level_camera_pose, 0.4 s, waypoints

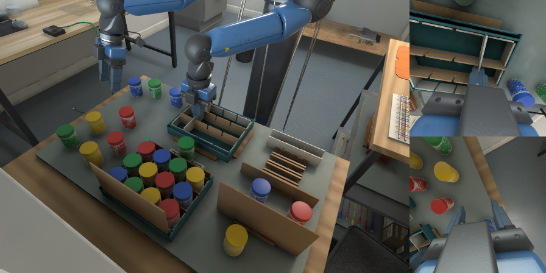R -287 432 637, -21 96 -20, -68 0 73, 62. L -3 499 560, 1 100 0, -85 0 53, 2. Base. Camera 546, 3 73 69, 100 -4 0
R428608409479596480432500573062 L499625390501600500415500553002 B500500500

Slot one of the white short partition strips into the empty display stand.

L499626390500600500415500553018
